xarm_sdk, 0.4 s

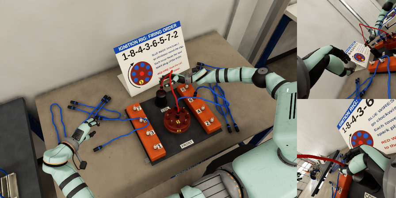R 608 99 169, -26 97 4, 95 26 -20, 22, tips 12 22 104, 20 57 105, 5 57 105. L 471 488 258, 36 -48 -80, -51 61 -60, 22, tips 12 -22 104, 20 -56 105, 6 -57 105. Base. Camera 5 449 1052, 52 -23 -83, -44 -90 -3
right.set_servo_cartesian([608.0, 98.6, 168.7, -78.3, -78.2, 3.3])
right.set_gripper_position(234)
right.move_thumb(12.2, 22.1, 104.2)
right.move_index(19.7, 56.8, 105.1)
right.move_middle(5.2, 56.9, 104.7)
left.set_servo_cartesian([471.3, 488.1, 257.7, -142.9, -1.7, -141.2])
left.set_gripper_position(234)
left.move_thumb(12.3, -21.7, 104.1)
left.move_index(20.0, -56.2, 105.3)
left.move_middle(5.7, -56.7, 105.4)
base.move(0.0, 0.0, 0.0)

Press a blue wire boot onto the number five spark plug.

right.set_servo_cartesian([608.1, 32.3, 181.9, -131.1, -84.4, 51.7])
right.set_gripper_position(233)
right.move_thumb(12.1, 22.1, 104.3)
right.move_index(19.7, 56.7, 105.1)
right.move_middle(5.4, 57.4, 104.8)
left.set_servo_cartesian([471.5, 487.3, 257.7, -143.0, -1.6, -141.2])
left.set_gripper_position(233)
left.move_thumb(12.1, -21.5, 104.1)
left.move_index(19.9, -56.9, 104.7)
left.move_middle(5.8, -56.9, 104.7)
base.move(0.1, 0.1, 0.0)
